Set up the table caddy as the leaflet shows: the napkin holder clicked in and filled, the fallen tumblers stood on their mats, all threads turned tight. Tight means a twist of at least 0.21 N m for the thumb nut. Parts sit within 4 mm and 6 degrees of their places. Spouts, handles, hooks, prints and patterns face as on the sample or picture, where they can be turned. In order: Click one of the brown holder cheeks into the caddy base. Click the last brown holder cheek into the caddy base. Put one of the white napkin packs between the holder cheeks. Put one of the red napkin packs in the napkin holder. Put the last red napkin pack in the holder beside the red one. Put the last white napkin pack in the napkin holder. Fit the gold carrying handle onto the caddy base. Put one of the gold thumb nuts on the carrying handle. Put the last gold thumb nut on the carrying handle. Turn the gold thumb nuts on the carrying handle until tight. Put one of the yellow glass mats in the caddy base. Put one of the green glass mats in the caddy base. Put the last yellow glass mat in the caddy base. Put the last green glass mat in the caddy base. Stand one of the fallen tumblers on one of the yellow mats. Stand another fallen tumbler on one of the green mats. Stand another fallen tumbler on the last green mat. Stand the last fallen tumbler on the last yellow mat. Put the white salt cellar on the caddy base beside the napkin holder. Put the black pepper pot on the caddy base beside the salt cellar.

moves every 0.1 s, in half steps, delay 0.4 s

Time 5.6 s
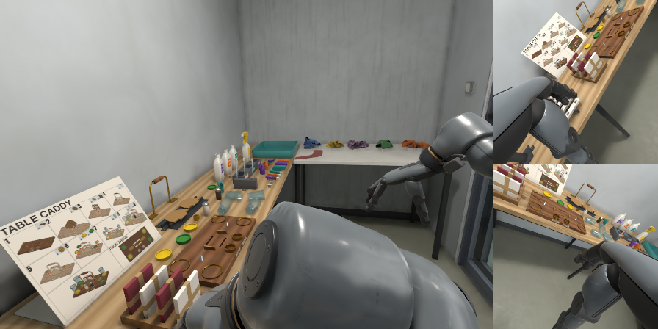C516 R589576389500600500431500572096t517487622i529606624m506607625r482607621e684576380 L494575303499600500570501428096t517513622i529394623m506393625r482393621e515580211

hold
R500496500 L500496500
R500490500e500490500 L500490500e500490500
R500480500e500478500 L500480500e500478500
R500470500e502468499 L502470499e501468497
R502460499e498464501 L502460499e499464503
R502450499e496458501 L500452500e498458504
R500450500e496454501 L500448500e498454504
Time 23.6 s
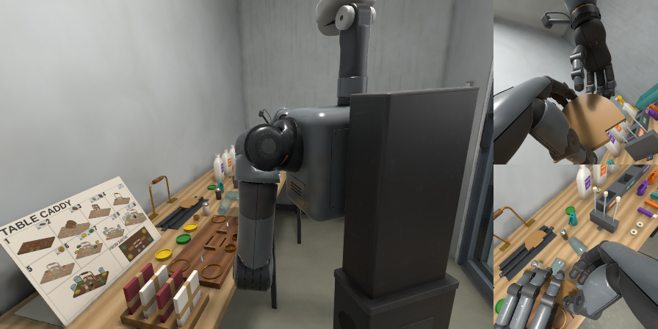C516 R506570520447569450482548586029t517524623i526570625m506570624r485570621e619551491 L497578513483549586498587450084t517504624i528402624m506403624r483409621e499603376

Rt500503500i500498500m500497500r500497500
Rt500505500i500495500m500495500r500495500
Rm500495500r500494500
Rt500504500i500495500m500495500r501494500
Rt500504500i500495500m500495500r501494500 Lt502471501
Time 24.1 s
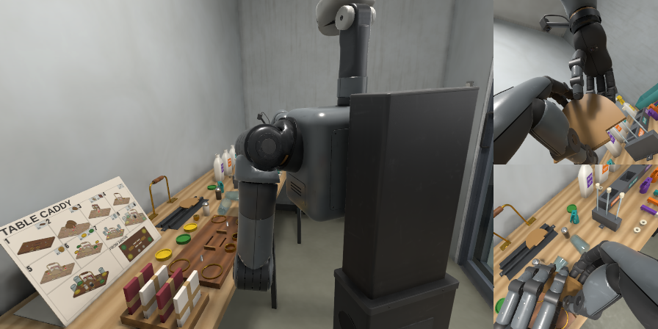C516 R505572519447569450482548586029t517524623i526570625m506570624r485570621e618553491 L497578513483549586498587450084t518504624i528402624m506403624r483409621e499603376

Ri500495500m500495500r501494500
Rt500504500i500495500m500495500r501494500
Rt500504500i500495500m500495500r501494500
Rt500504500i500495500m500495500r501494499
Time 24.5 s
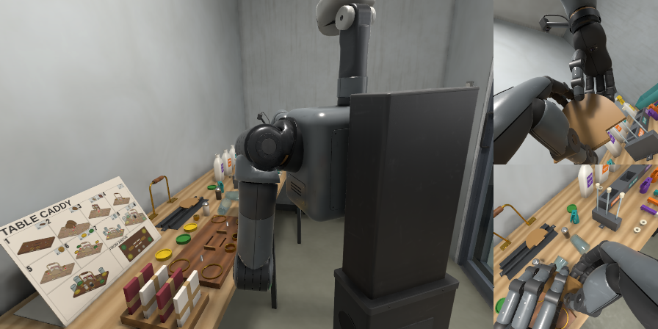C516 R505572519447569450482548586019t517529623i525565625m506564625r486564621e618553491 L497578513483549586498587450084t518504624i528402624m506403624r483409621e499603376

Rt500504500i500500499m500495500r500495499
Rt500504500i500501500m500500499r500500499
Rt500504500r500501500
Rt501512496i499492498m500495498r500498499
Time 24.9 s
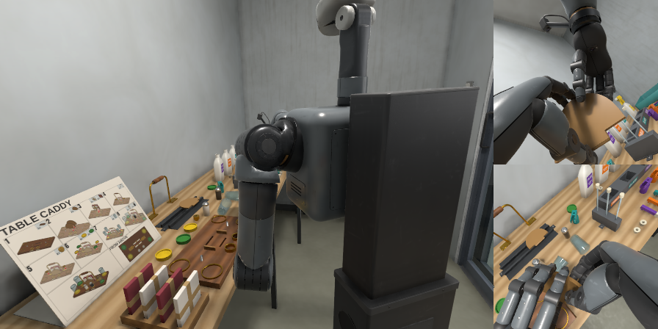C516 R505572519447569450482548586009t517534624i525559625m506558625r487557622e618553491 L497577513483549586498587450084t517503624i528402624m506403624r483409621e499603376

Rt503524489i499483494m500489496r500495498
Rt505533482i498478490m500485494r501493497
Rm500487494
Rt505533482i498479490m500487494 Lt501472501
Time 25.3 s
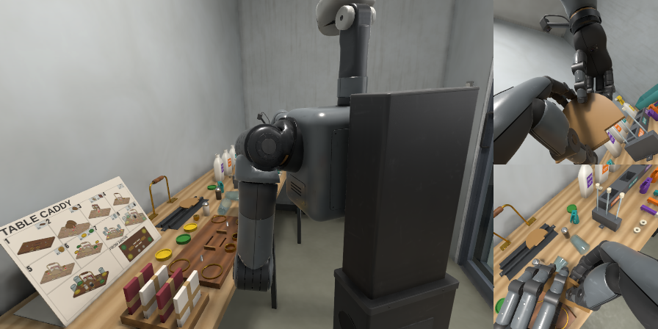C516 R505572519447569450482548586004t517537624i525559625m506557625r487556621e618553491 L497577513483549586498587450084t517503624i528402624m506403624r483409621e499603376

hold
hold
Lt501486501i499510501m500505500
Lt501500500i500500501m500501500
Lt501501500i500499500m500499500r500499500
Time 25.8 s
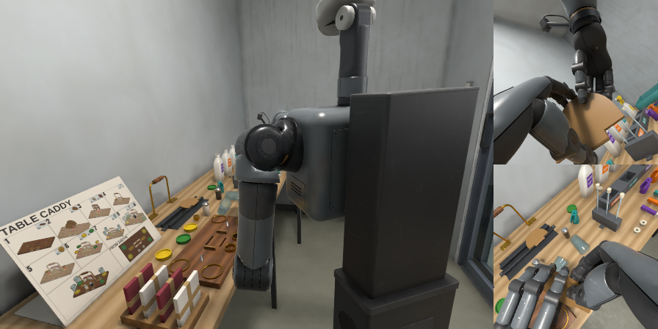C516 R505573519447569450482548586000t517540623i524556624m506555625r487554621e618553491 L497577513483549586498587450084t517503624i528402624m506403624r483409621e499603376

Lt500501500i500499500m500498500r500498500
Lt500501501i500499500m500498500r500497500
Lt500502500i500498500m500497500r500496500
Lt500507498i501494499m500492500r499488500
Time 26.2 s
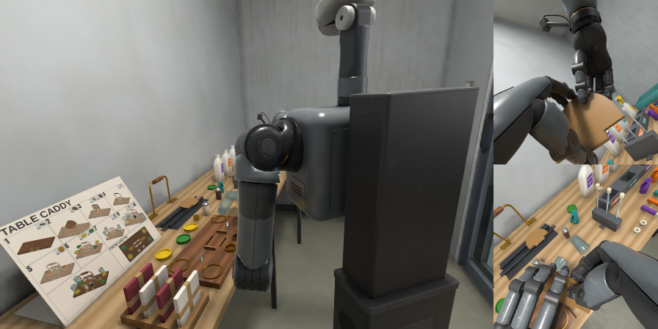C516 R505573519447569450482548586000t517540623i524556624m506555625r487553620e618553491 L497577513483549586498587450087t517505623i528400624m506402625r483409621e499603376

Lr499487500
Lt500504499
Li500501500m500499500
Li500501500
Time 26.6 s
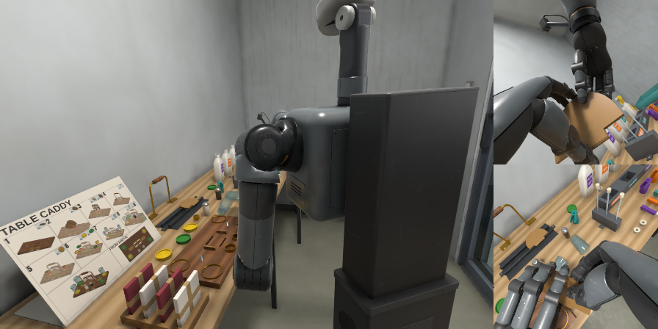C516 R505572519447569450482548586000t517540623i524556624m506555625r487553620e618553491 L497578513483549586498587450093t517508623i529397624m506399625r483405621e499603376

hold
L503494491
L505484472e486494476
L497478461499498498500e470488467
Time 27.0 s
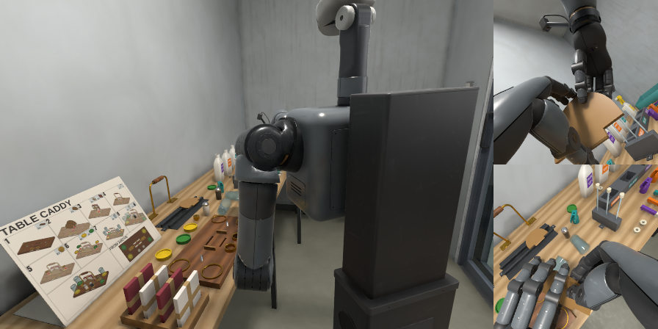C516 R505572519447569450482548586000t517540623i524557625m506555625r487553620e618552491 L497578513483549586498587450096t517513622i529394623m506393625r482393621e499603376

L481476462496494498500
R493504507503496501500 L455486477489486498500
R479516522507490500500 L427500499482480495500
R459530533511482502500 L411512512478476493500
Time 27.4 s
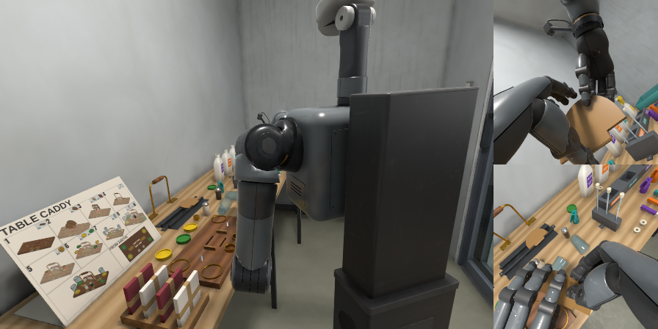C516 R505573519447569450482548586000t517540623i524557625m506555625r487553620e618553491 L497576511483549586498587450096t517513622i529394623m506393625r482393621e498602374

R442542535515474504500 L409516512474476491500
R435548525518470505500 L412516507472476490500e441484533
R432550507517468508500 L418514498469478490500
R435548486514468510500 L423512490469482490500
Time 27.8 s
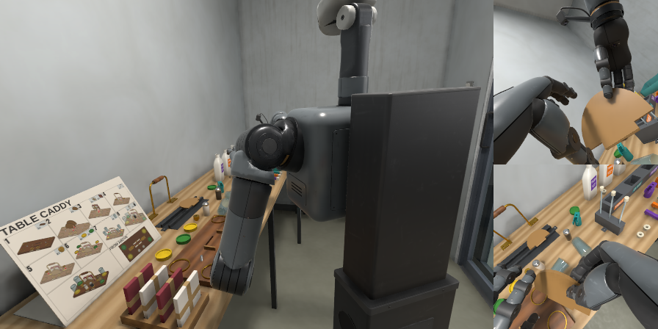C516 R502575522450571450477545586000t517540623i524557625m506555625r487553620e616552491 L485574506475557578507582443096t517513622i529394623m506393625r482393621e487599372

R440548469512468511500 L429510485468486488500
R442544455512468511500 L432508481467488487500
R444540439511468512500 L433506476467492487500
R446532428509468513500 L432506469465496485500
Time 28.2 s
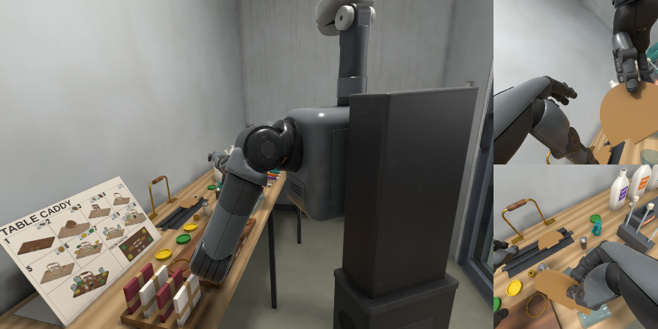C516 R488585526459574448456534583000t517540623i524557625m506555625r487553620e603553490 L467578507469574559523566429096t517513622i529394623m506393625r482393621e475596379

R447524420510468515500e474516484 L435506462467502484500
R451516415512468514500 L439504457469506483500
R455512412513468513500 L442502450470510484500
R458512410513470513500 L448500441474516484500
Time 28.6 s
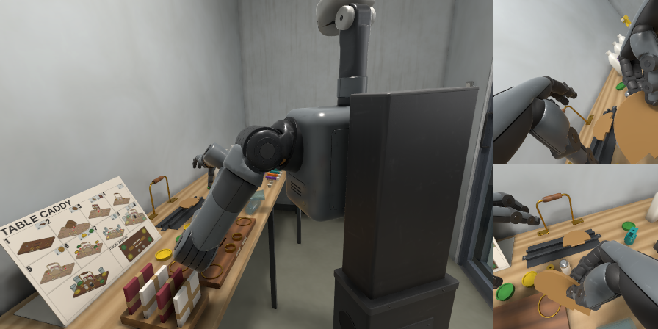C516 R478593517465576445437525574000t517540623i524557625m506555625r487553620e593556487 L453580503472587540533548419096t517513622i529394623m506393625r482393621e465591383

R462514409515470511500 L452502433477520484500
R469516405517470510500 L457502423480524485500
R475520400518468509500 L465500413481528486500
R484526402517470508500 L474498416485526489500
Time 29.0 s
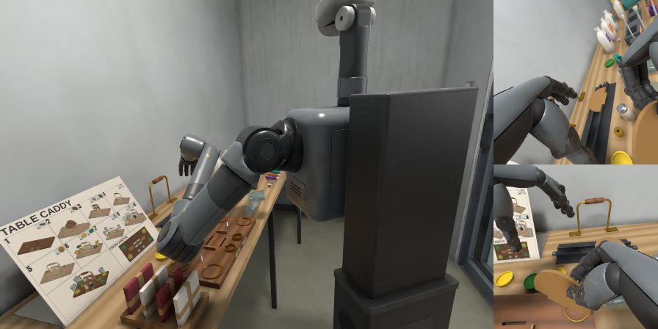C516 R466598497472578444418510556000t517540623i524557625m506555625r487553620e587560483 L439582491485598516533520408096t517513622i529394623m506393625r482393621e456583382

R492530406516472506500e491512487 L485498433490522492500
R498534426512480504500e495512489 L495500457495514496500
R501538463507490503500e498512489 L499500481499506498500
R502530489501496502500m500487493r500497499
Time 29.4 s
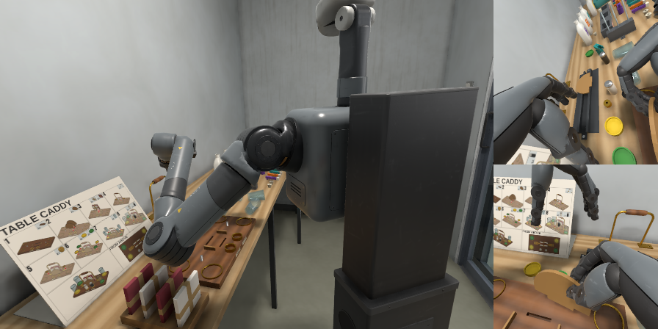C516 R459602476479583449407498536000t517540623i524557625m506555625r487553620e582563479 L430582474497600503516504401096t517513622i529394623m506393625r482393621e454578373

R500516500
hold
R500498500
hold
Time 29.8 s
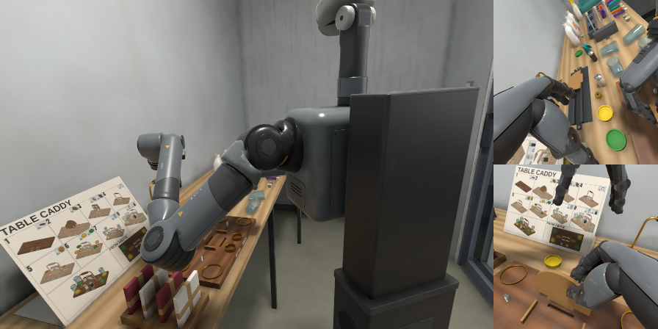C516 R459610464483587453403494524000t517540623i524557625m506555625r487553620e581566476 L429582466500600501507501400096t517513622i529394623m506393625r482393621e455577367

R506498501499498503500
R512500504501496504500
R513504505501494504500
R507512503
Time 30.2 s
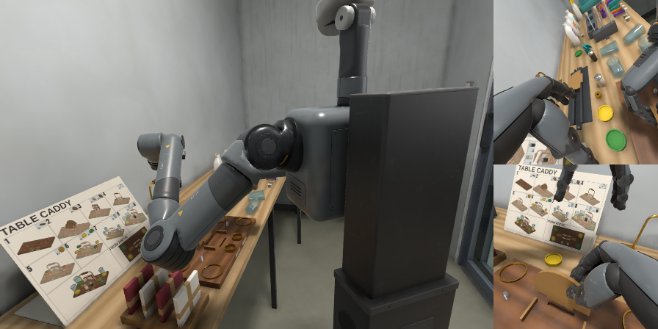C516 R459611464483587453403493523000t517540623i524557625m506555625r487553621e580566475 L429582466500600501507501400096t517513622i529394623m506393625r482393621e455577367

R501516502
R499516498
R500516500
R500516500
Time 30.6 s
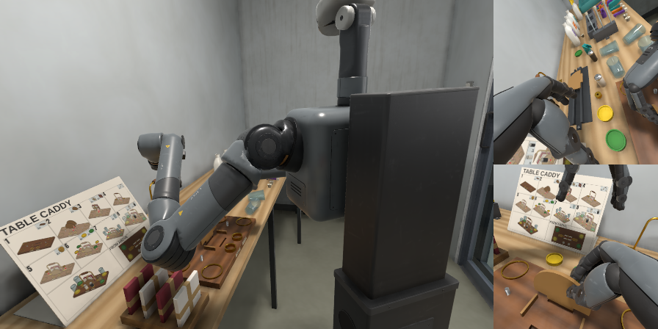C516 R460612464482586453403491521000t517540623i524557625m506555625r487553621e582567476 L429582466500600501507501400096t517513622i529394623m506393625r482393621e455577367

R502514499
R502514499
R502516499
R501520497
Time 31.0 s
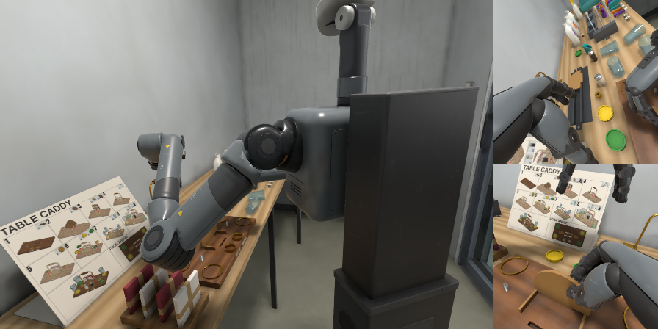C516 R460616465482586452402491520000t517540623i524557625m506555625r487553621e582568475 L429582466500600501507501400096t517513622i529394623m506393625r482393621e455577367

R501522497
hold
R501516497t504533482m500488494r500496498
R501508497
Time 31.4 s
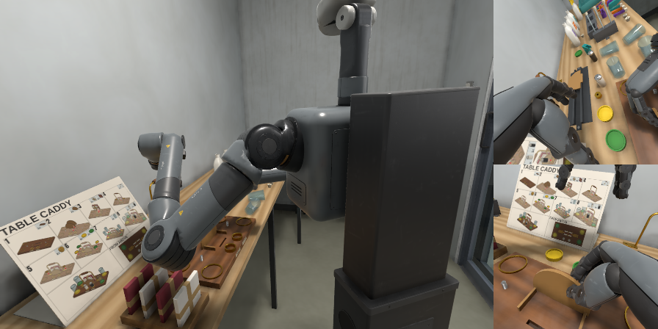C516 R460617465481586452403490520000t518540623i524557625m506555625r487553621e582569474 L429582466500600501507501400096t517513622i529394623m506393625r482393621e455577367

R501500497
R501494497
R501490497500500500500
hold
hold
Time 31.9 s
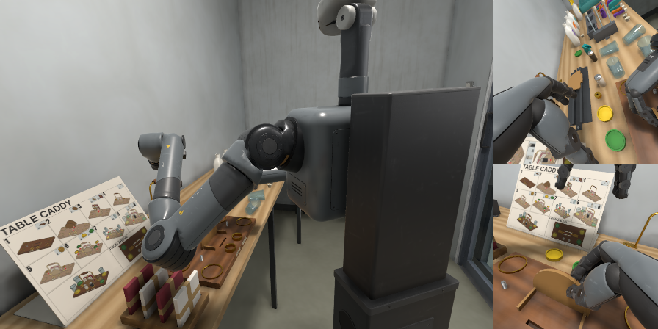C516 R460617465481586452403490520000t518540623i524557625m506555625r487553620e582569474 L429582466500600501507501400096t517513622i529394623m506393625r482393621e455577367

hold
R501494497 L495498479
R501498497t504526488i499483493m500491496r500497499 L489498456
Rt501509497i500494498m500497499r500499500 L484496431
